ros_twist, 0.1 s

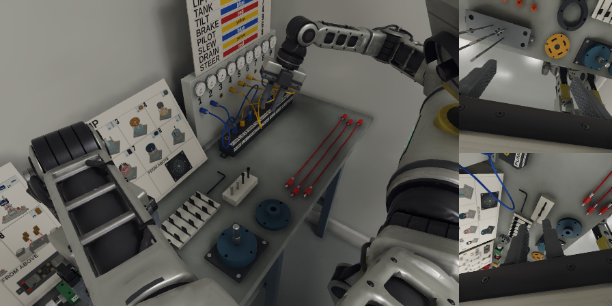R 467 -161 243, 22 33 -92, -78 -50 -37, 22. L 386 406 318, 0 0 -100, 0 -100 0, 110. Base. Camera 117 502 735, 45 -60 -67, -82 -57 -4

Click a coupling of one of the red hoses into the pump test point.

right_twist: {linear: {x: -0.156, y: 0.034, z: -0.171}, angular: {x: 0.72, y: 0.65, z: -0.68}}
right_gripper: {position: 0.022}
left_twist: {linear: {x: 0.000, y: 0.000, z: 0.000}, angular: {x: 0.00, y: 0.00, z: 0.00}}
left_gripper: {position: 0.110}
cmd_vel: {linear: {x: 0.000, y: 0.000}, angular: {z: 0.00}}
